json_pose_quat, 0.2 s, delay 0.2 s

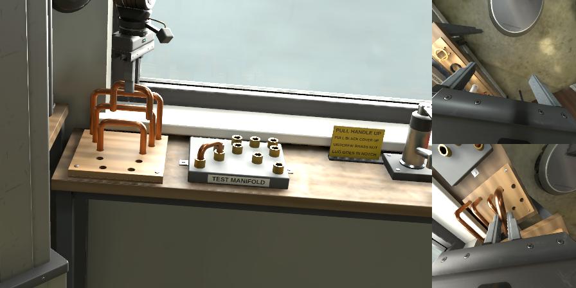R 245 -577 937, 0 -1 -100, -37 93 -1, 14. L 313 -50 1047, 0 0 -100, 0 100 0, 110. Camera -808 352 1445, 59 -69 -41, -73 -68 9
{"right": {"position": [0.245, -0.577, 0.937], "rotation": [0.001, 0.191, -0.982, 0.004], "gripper": 0.014}, "left": {"position": [0.313, -0.050, 1.047], "rotation": [0.001, 0.001, -1.000, 0.000], "gripper": 0.110}}

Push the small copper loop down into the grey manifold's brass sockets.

{"right": {"position": [0.201, -0.642, 0.976], "rotation": [0.003, 0.034, -0.999, 0.000], "gripper": 0.000}, "left": {"position": [0.312, -0.050, 1.047], "rotation": [0.000, 0.001, -1.000, 0.000]}}
